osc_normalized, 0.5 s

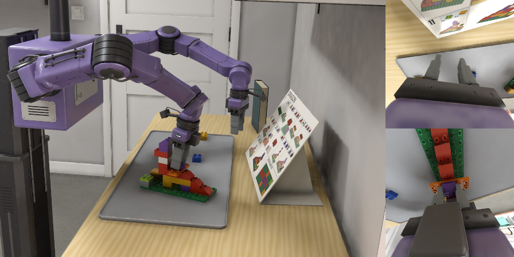R 449 -74 99, -19 6 -98, -27 -96 0, 31. L 606 268 112, 0 0 -100, -28 -96 0, 42. Base. Camera 687 -1427 655, -14 94 -31, 99 15 3

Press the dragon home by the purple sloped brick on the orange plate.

[0.001, 0.000, -0.009, 0.000, 0.000, 0.000, 0.12, 0.000, 0.000, 0.000, 0.000, 0.000, 0.000, 0.10, 0.000, 0.000, 0.000]
